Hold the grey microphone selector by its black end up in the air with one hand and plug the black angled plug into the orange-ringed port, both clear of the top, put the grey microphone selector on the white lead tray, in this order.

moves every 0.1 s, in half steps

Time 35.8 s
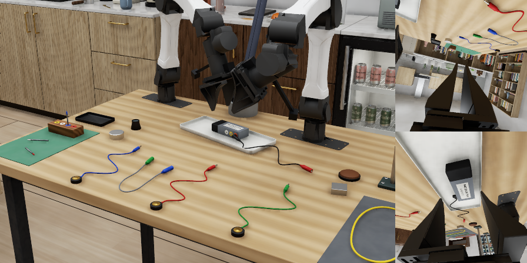C521 R512623631522593472575502566064 L521604571422553532463501407013

R485452513501500503500
R486472511
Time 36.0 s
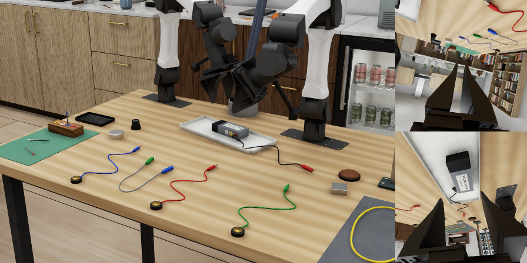C521 R511620632522593472575502566064 L521604571422553532463501407013

hold
hold
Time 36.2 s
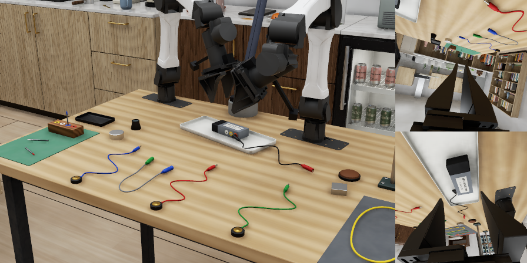C521 R511619633521594474575502566064 L521604571422553532463501407013

hold
hold
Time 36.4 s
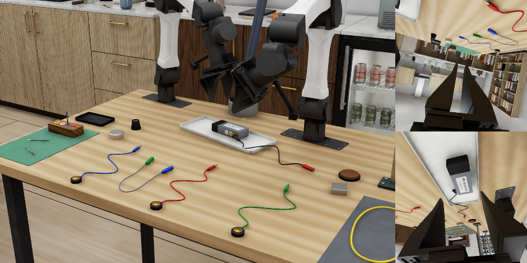C521 R511619633521594474575502566064 L521604571422553532463501407013

hold
hold
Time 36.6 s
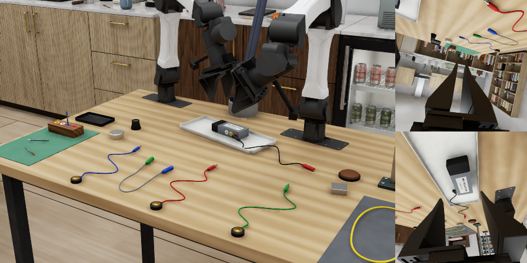C521 R511619633521594474575502566064 L521604571422553532463501407013

hold
hold
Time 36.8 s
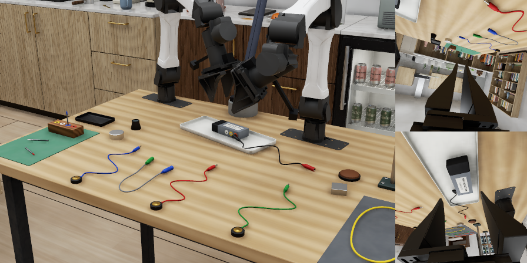C521 R511619633521594474575502566064 L521604571422553532463501407013

hold
hold
